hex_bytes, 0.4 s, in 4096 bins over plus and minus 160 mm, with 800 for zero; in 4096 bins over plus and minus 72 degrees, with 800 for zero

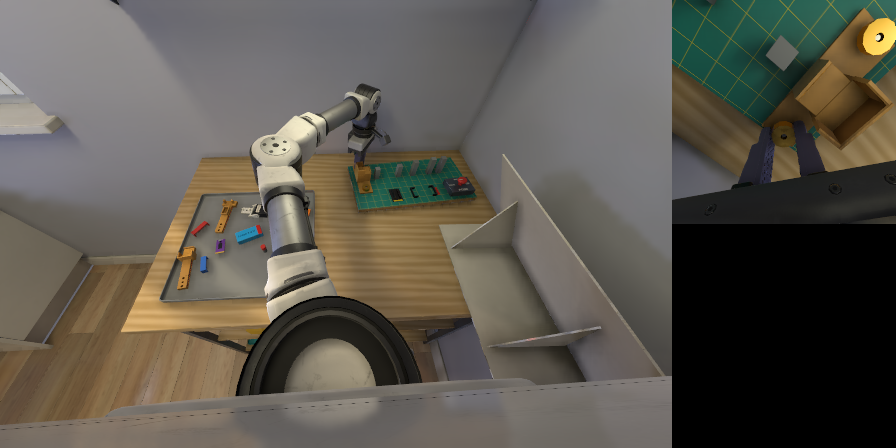R 84 527 646, -1 100 1, -49 0 -87, 23. Base. Head -3 54. Camera 570, 0 81 58, 100 0 0

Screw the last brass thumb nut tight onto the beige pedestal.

8107FC80280C808D5EFFF800800800800800
